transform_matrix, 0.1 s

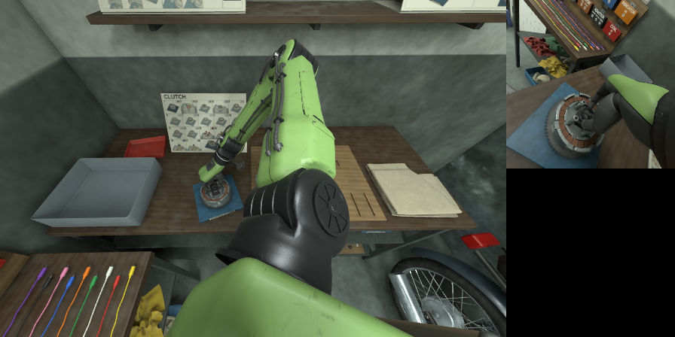R 380 -341 96, 2 0 -100, 66 75 1, 15, tips 15 25 124, 16 67 125, 7 44 67, -10 41 60. Base. Head -66 52. Camera 80 -69 693, 25 -56 -79, -91 -41 0
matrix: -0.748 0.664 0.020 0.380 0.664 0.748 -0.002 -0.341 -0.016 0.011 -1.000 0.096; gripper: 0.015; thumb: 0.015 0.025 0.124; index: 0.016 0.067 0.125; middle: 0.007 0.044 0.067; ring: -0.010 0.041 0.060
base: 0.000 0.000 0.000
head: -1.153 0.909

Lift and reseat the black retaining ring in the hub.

matrix: -0.748 0.664 0.019 0.380 0.664 0.748 -0.002 -0.341 -0.016 0.011 -1.000 0.092; gripper: 0.000; thumb: 0.016 0.034 0.122; index: 0.017 0.058 0.123; middle: 0.007 0.044 0.068
